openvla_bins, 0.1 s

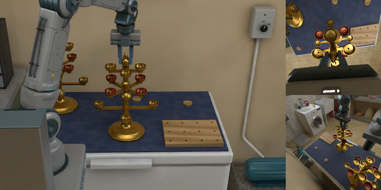R -67 -133 1625, -2 87 49, 100 3 -2, 29. Base. Camera 1019, 1 -87 -49

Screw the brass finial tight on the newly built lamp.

128 128 128 129 128 128 90 128 128 128
